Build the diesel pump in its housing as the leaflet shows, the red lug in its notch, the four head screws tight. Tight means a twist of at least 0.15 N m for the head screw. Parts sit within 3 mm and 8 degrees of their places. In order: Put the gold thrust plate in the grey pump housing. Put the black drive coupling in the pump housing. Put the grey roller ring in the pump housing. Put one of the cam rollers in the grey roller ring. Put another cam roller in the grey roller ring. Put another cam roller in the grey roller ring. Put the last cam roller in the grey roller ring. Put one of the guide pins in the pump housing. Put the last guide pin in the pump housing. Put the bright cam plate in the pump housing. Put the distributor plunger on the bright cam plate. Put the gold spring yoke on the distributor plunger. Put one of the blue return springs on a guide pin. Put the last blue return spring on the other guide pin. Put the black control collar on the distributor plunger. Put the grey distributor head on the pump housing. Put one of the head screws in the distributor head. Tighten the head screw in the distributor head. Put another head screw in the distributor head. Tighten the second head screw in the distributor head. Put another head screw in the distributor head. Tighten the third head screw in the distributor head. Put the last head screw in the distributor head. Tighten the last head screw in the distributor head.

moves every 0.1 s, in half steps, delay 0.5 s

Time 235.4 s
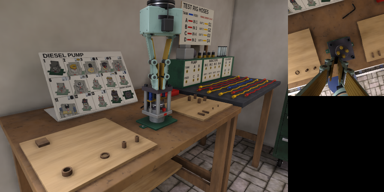C515 R511532409500600501594500534012e559358348

R501504498501540498500
R501504498500540500500
R501504498499540502500
R500504500498540499500
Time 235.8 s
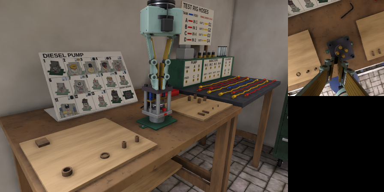C515 R511532409500600500597500526012e559358348

R501504498498540499500
R500504500500540500500
R501504498500538500500
R501504498500524500500
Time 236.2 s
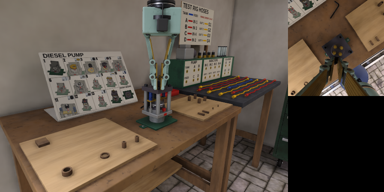C515 R511532409500600501600500498012e559358348

hold
hold
R500500500500500500500
hold
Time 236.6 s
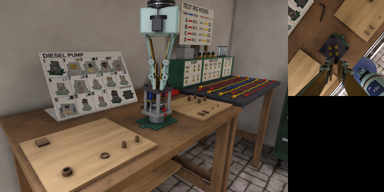C515 R511532409500600500596500473012e559358349

hold
hold
R500500500500500500515
R500500500500500500507
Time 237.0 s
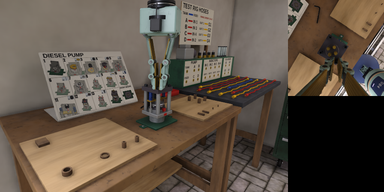C515 R511532409500600501593500463012e559358348

hold
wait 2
R499502502498484499500
R500500503498464499500
R499500504500454500500
